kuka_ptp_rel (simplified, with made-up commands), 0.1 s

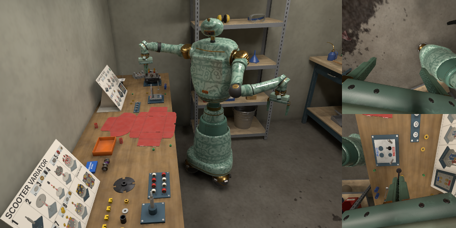R joints 67 90 -47 116 141 -126 17, 354 -453 232, 2 1 -100, 81 -59 1, 4. L joints 69 14 95 120 65 131 0, 154 573 83, 0 0 -100, 0 -100 0, 110. Torso joints 349. Base. Camera 1692 987 832, -67 -59 -46, -65 76 -4

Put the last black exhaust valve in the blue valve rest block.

R: PTP_REL {A1 3.25, A2 -1.81, A3 -3.25, A4 1.83, A5 0.70, A6 -0.50, A7 7.00}
R: GRIP(0.0)
L: PTP_REL {A1 -0.68, A2 -0.24, A3 0.26, A4 -0.18, A5 0.64, A6 0.02, A7 0.40}
SET_torso({t1 3.1})
